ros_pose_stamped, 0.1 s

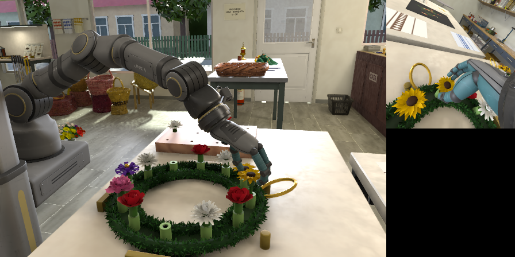R -139 -619 58, 23 -21 -95, -69 -73 0, 44, tips 12 10 104, 18 66 105, 3 67 105. Base. Camera -664 -597 317, 94 16 -31, 16 -99 -3
pose: {position: {x: -0.1394, y: -0.6194, z: 0.0579}, orientation: {x: 0.918, y: -0.364, z: 0.146, w: 0.059}}
gripper: {position: 0.0438}
thumb: {thumb_x: 0.0121, thumb_y: 0.0102, thumb_z: 0.1042}
index: {index_x: 0.0178, index_y: 0.0664, index_z: 0.1050}
middle: {middle_x: 0.0030, middle_y: 0.0667, middle_z: 0.1050}
base: {forward: 0.0000, left: 0.0000, turn_left: 0.000}

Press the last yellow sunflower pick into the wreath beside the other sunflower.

pose: {position: {x: -0.1394, y: -0.6193, z: 0.0575}, orientation: {x: 0.918, y: -0.364, z: 0.146, w: 0.058}}
gripper: {position: 0.0304}
thumb: {thumb_x: 0.0127, thumb_y: 0.0239, thumb_z: 0.1026}
index: {index_x: 0.0174, index_y: 0.0595, index_z: 0.1044}
middle: {middle_x: 0.0031, middle_y: 0.0611, middle_z: 0.1039}
base: {forward: -0.0001, left: 0.0000, turn_left: 0.000}
